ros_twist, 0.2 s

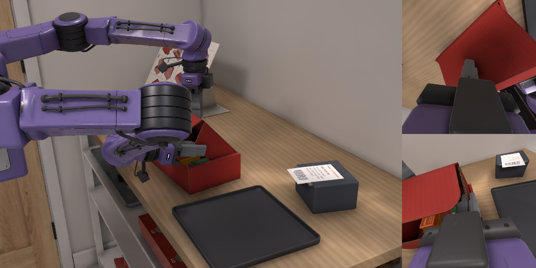R 546 -116 114, 96 -7 -26, -9 -99 -6, 6. L 610 4 162, 1 0 -100, -77 -64 0, 0. Base. Camera 26 -1025 596, 46 80 -39, 86 -51 -3

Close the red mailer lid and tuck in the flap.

right_twist: {linear: {x: 0.002, y: -0.001, z: 0.001}, angular: {x: 0.00, y: 0.00, z: 0.00}}
right_gripper: {position: 0.022}
left_twist: {linear: {x: 0.000, y: 0.000, z: 0.000}, angular: {x: 0.00, y: 0.00, z: 0.00}}
left_gripper: {position: 0.000}
cmd_vel: {linear: {x: 0.000, y: 0.000}, angular: {z: 0.00}}
